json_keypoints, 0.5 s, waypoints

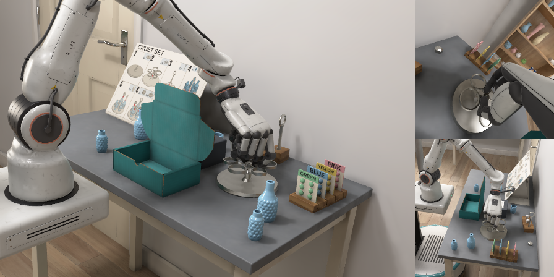R 550 -254 855, -3 -1 -100, 5 -100 1, 4, tips 24 51 154, 25 87 156, 9 64 89, -14 61 79, -31 59 72. Base. Camera -476 -986 1388, 71 62 -35, 68 -73 8
{"arm": {"points": [554.2, -252.3, 974.5, 549.6, -241.8, 854.5, 550.8, -265.6, 854.7], "thumb": [24.3, 50.7, 154.1], "index": [25.0, 87.4, 155.9], "middle": [9.2, 64.2, 88.9], "ring": [-14.2, 60.9, 79.2], "little": [-31.1, 59.2, 72.0]}, "base": [0.0, 0.0, 0.000]}

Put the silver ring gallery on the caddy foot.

{"arm": {"points": [552.4, -252.9, 968.0, 549.4, -243.8, 848.0, 550.3, -263.8, 848.1], "thumb": [25.4, 61.4, 149.0], "index": [27.2, 78.2, 150.8], "middle": [9.2, 64.2, 88.8], "ring": [-14.4, 61.3, 78.6], "little": [-30.4, 58.8, 72.6]}, "base": [-0.2, 0.0, 0.000]}
